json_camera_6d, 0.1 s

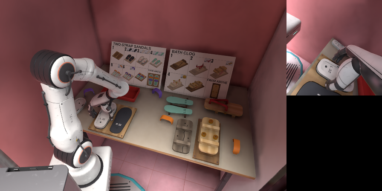R -250 127 1125, 2 72 69, -95 -19 23, 94, tips 22 9 177, 34 125 178, 9 124 178, -14 57 93, -30 56 84. Base. Camera 902, -4 -73 -68
{"arm": {"position": [-0.250, 0.127, 1.125], "rotation": [-0.304, 0.663, -0.685, -0.953, -0.195, 0.234], "gripper": 0.094, "thumb": [0.022, 0.009, 0.177], "index": [0.034, 0.125, 0.178], "middle": [0.009, 0.124, 0.178], "ring": [-0.014, 0.057, 0.093], "little": [-0.030, 0.056, 0.084]}, "base": [0.000, 0.000, 0.000]}

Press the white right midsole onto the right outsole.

{"arm": {"position": [-0.273, 0.110, 1.118], "rotation": [-0.309, 0.659, -0.686, -0.951, -0.197, 0.239], "gripper": 0.123, "thumb": [0.022, -0.008, 0.177], "index": [0.034, 0.141, 0.178], "middle": [0.009, 0.140, 0.178], "ring": [-0.014, 0.057, 0.093], "little": [-0.031, 0.056, 0.084]}, "base": [0.000, 0.000, 0.000]}
